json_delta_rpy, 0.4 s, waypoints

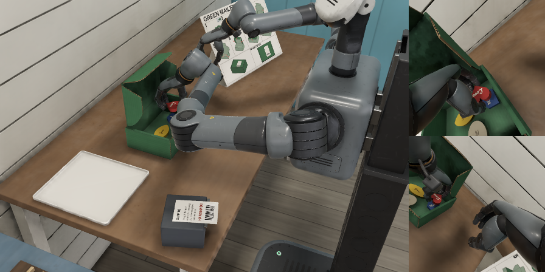R 542 -302 955, 6 2 -100, 98 18 6, 31, tips 17 23 123, 26 70 124, 6 71 125, -15 71 121. L 603 -119 855, -2 0 -100, -100 1 2, 39, tips 17 -20 123, 26 -77 125, 6 -74 124, -15 -70 121. Base. Camera -11 1026 1682, 32 -74 -60, -92 -40 1

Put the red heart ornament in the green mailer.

{"right": {"position": {"x": 0.0, "y": 0.5, "z": 0.5}, "rotation": {"roll": -0.1, "pitch": -0.2, "yaw": 0.1}, "grip": 0.33, "thumb": {"thumb_x": -0.6, "thumb_y": 0.5, "thumb_z": 0.0}, "index": {"index_x": -0.1, "index_y": 0.7, "index_z": 0.1}, "middle": {"middle_x": 0.0, "middle_y": 1.1, "middle_z": 0.0}, "ring": {"ring_x": -0.2, "ring_y": -0.1, "ring_z": 0.0}}, "left": {"position": {"x": 0.8, "y": 1.5, "z": -42.0}, "rotation": {"roll": -0.5, "pitch": -0.3, "yaw": 0.1}, "grip": 0.26, "thumb": {"thumb_x": 1.0, "thumb_y": -11.4, "thumb_z": -2.3}, "index": {"index_x": -0.9, "index_y": 7.8, "index_z": -0.9}, "middle": {"middle_x": 0.0, "middle_y": 4.6, "middle_z": -1.0}, "ring": {"ring_x": -0.2, "ring_y": 0.1, "ring_z": 0.0}}}
